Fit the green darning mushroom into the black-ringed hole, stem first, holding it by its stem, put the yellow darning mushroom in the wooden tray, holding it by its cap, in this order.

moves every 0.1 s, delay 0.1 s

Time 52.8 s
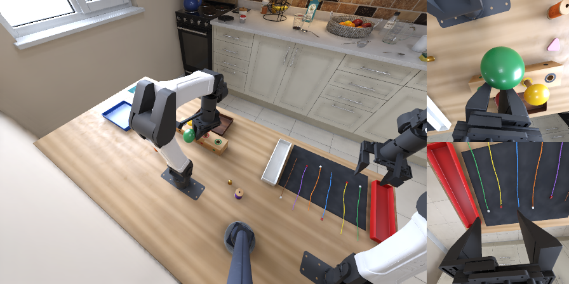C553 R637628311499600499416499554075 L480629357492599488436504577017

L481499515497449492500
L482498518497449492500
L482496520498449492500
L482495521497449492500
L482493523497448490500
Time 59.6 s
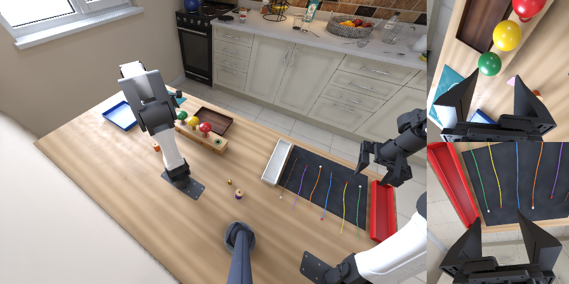C553 R637628311499600499416499554075 L459621389532591525474533409075

L547489483499529530500
L538493486502525530500
L526497491505522528500
L514499496505516522500
L506500498505510516500
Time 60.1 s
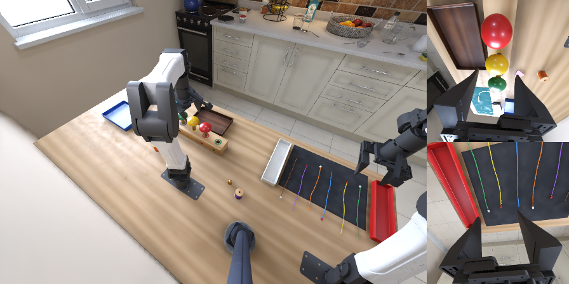C553 R637628311499600499416499554075 L478619383496598518427510432075

L501499499504505509500
L501499499502502505500
hold
hold
L497508501500501502500
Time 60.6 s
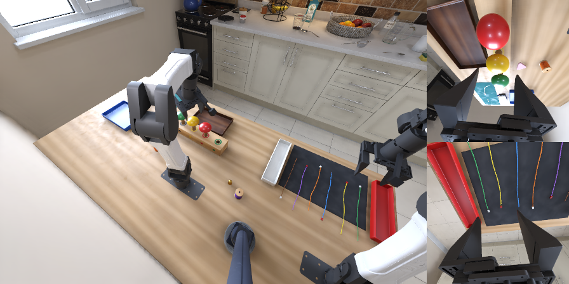C553 R637628311499600499416499554075 L478619383487597522422503437075

L494516503499501502500
L494523503499501503500
L494526504498501503500
L494527504498501502500
L495525504
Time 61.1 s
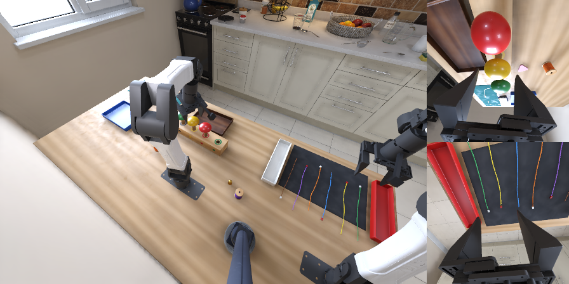C553 R637628311499600499416499554075 L477627384485596521421501438075

L496522503499500500500
L497520502
L498514501
L499509500499501500500
hold
